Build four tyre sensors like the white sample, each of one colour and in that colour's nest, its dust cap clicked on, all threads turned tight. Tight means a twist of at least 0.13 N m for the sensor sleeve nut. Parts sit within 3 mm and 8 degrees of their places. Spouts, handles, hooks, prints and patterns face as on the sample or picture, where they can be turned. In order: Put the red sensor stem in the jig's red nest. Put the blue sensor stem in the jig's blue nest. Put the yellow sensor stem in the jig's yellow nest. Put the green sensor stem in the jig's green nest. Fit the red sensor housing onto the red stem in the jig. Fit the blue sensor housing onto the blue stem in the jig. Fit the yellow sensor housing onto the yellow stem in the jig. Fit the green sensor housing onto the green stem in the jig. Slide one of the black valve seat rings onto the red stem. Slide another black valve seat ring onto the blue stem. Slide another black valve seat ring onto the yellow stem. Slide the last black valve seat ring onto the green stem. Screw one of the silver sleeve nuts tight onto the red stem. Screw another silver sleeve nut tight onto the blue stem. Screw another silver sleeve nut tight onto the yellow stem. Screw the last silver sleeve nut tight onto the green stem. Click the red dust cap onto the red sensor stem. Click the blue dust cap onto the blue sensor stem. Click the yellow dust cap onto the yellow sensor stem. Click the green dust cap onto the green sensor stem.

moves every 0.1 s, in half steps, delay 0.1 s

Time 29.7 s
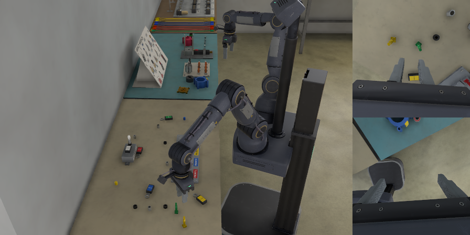C534 R572734761500600500542500591110e632666712 L499769500501600501448500585029e548679554

L504520434500478502500
L504518460500484502500
L503510482498490500500
L502502496
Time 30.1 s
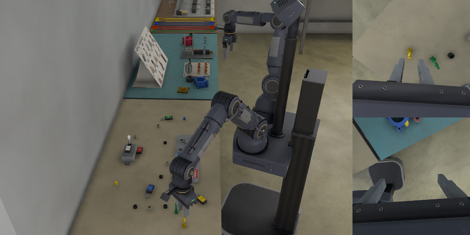C534 R572734761500600500542500591110e632666712 L499773487500600501436499577029e543687546

hold
hold
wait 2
L504512502
L506528502
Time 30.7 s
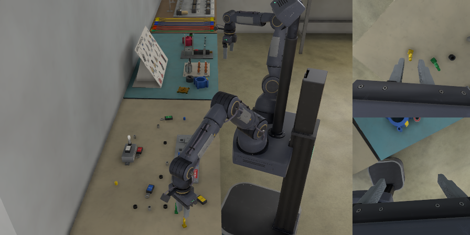C534 R572734761500600500542500591110e632666712 L499774487500600500435500576029e542687546

L508544500
L506550500500500500485
L504540500
L502526500
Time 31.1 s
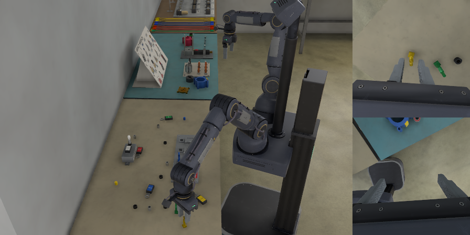C534 R572734761500600500542500591110e632666712 L500783487501600500435500576029e540690544

L502512502
hold
hold
L502498500500500502494
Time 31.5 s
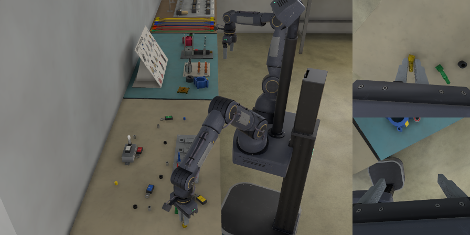C534 R572734761500600500542500591110e632666712 L500786487501600500435500576014e540691544

hold
L504498500500500500500
hold
L502498500500500500497
